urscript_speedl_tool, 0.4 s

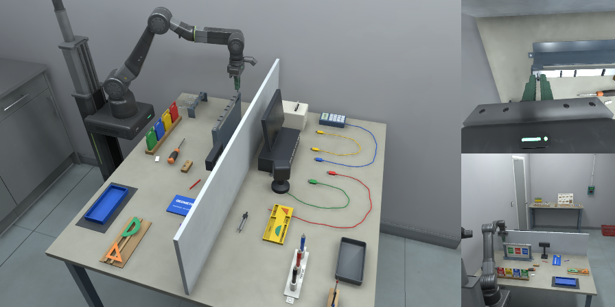R -3 930 1638, 0 100 0, -29 0 -96, 8. Base. Camera 1162, -3 64 77, 100 4 0

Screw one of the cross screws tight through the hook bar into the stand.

speedl(in_tool([0.001, 0.001, 0.043, 0.00, 0.00, 0.00]), a=5)
rq_move(254)
set_base([0.000, 0.000, 0.000])
